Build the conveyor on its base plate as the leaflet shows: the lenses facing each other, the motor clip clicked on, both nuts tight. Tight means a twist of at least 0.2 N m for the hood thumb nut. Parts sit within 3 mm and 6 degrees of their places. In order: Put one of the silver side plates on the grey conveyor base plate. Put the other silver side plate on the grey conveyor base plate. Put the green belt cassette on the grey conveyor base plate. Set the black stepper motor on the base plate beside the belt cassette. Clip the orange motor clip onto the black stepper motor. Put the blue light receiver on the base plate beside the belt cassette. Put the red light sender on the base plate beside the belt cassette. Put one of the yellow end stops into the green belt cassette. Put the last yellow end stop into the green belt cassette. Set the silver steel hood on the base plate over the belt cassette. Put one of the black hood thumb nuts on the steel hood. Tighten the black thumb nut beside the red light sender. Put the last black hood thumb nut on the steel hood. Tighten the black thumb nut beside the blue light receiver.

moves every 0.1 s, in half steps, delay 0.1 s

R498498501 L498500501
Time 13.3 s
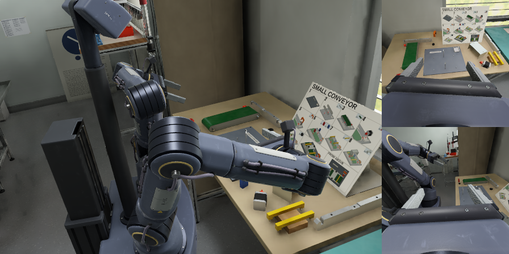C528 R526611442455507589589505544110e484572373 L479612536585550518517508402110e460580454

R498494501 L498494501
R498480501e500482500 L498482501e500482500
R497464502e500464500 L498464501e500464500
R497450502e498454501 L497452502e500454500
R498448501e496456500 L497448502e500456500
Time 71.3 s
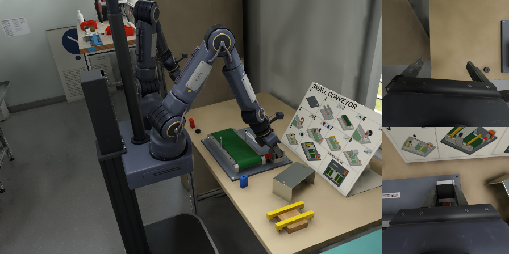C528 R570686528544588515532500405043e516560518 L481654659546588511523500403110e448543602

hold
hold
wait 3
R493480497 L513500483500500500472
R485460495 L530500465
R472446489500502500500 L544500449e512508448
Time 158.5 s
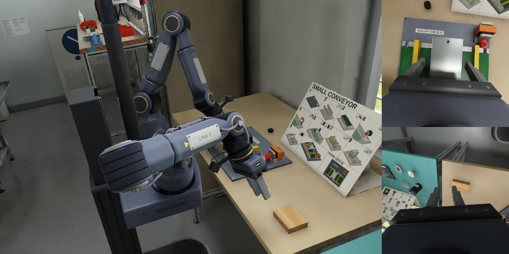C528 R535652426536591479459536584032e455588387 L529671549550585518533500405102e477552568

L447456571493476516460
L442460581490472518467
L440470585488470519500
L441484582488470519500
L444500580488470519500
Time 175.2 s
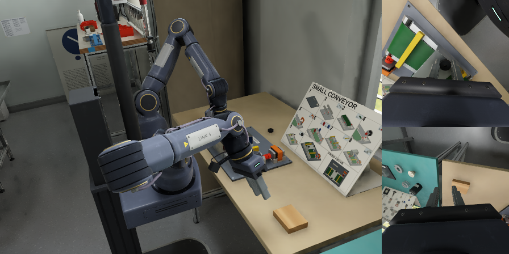C528 R535652426537591479459536584032e455588387 L514671543500600500421500562026e482566598

L500498504502606499500
L500498504500608500500
L500498504500606500500
L502498503502606499500
L502498503500610500500
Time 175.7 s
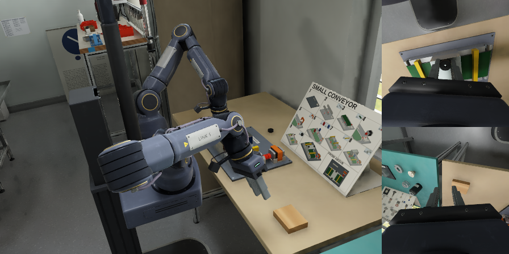C528 R535652426537591479459536584032e455588387 L514671543500600500516500599026e485575606

L502498503500610500500
L501498502500602500500
L501498502500564500500
hold
hold
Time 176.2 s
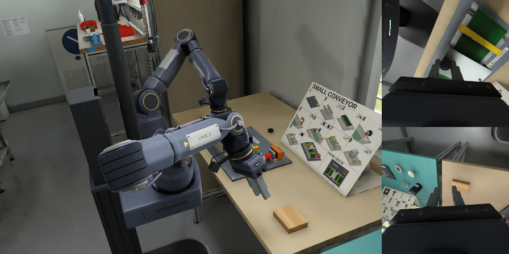C528 R535652426537591479459536584032e455588387 L514671544499600500574500567026e486581609

hold
L501498502501500497510
hold
hold
L500498500500500500500
hold
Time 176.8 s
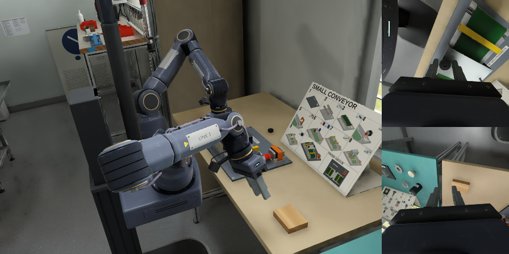C528 R535652426537591479459536584032e455588387 L514671544500600500575500567036e486581609

hold
L498498501500476500500
L498498501502436499500
L498498501502404499500
L497500499499394498500
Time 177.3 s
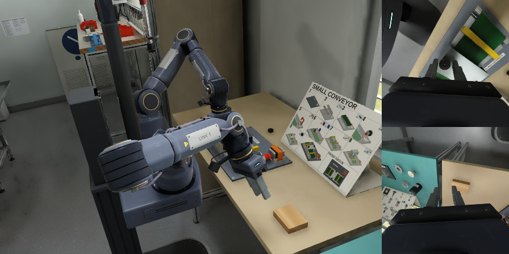C528 R535652426537591479459536584032e455588387 L514671544500600501559500580036e486579608

L498500501499392498500
L497498502500392500500
L498498501500392500500
L497498499500396500500
L498498501500394500500
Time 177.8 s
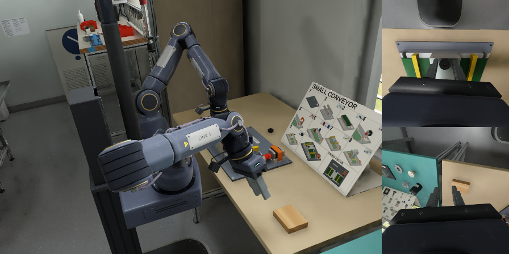C528 R535652426537591479459536584032e455588387 L514671544500600501466499594036e483571602

L498498501499394498500
L498498501499392498500
L497500499500396500500
L498500501500396500500
L498498501500394500500
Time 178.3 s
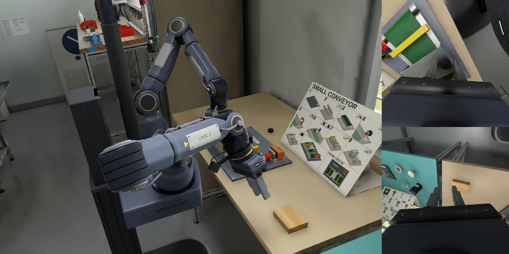C528 R535652426537591479459536584032e455588387 L514671543500600500401500515036e481563594

L497498502502392499500
L498498501502396499500
L498500501500394500500
L498500501499392498500
L498498501501392497500
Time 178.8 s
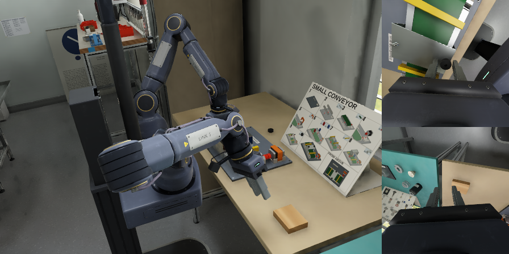C528 R535652426537591479459536584032e455588387 L514671543500600501426500433036e479559588

L498498501500394500500
L498498501500394500500
L498500501500394500500
L497500502502394499500
L498500501502392499500
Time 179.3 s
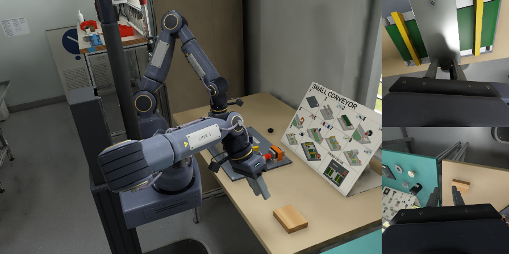C528 R535652426537591479459536584032e455588387 L514671543500600500525500403036e476554580

L498498501500418500500
L498498501499458498500
hold
L497500502500500500500
L498500501500502500464
